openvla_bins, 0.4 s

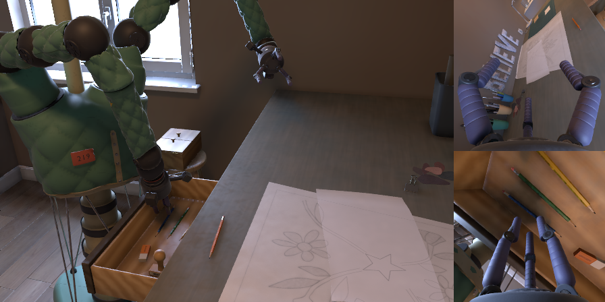R -199 177 1362, 7 67 74, 78 43 -46, 31. L 161 -242 1402, 9 59 -80, -91 37 18, 102. Camera 812, -3 -90 -44

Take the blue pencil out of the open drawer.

129 153 139 128 128 128 79 128 128 128 128 128 128 255
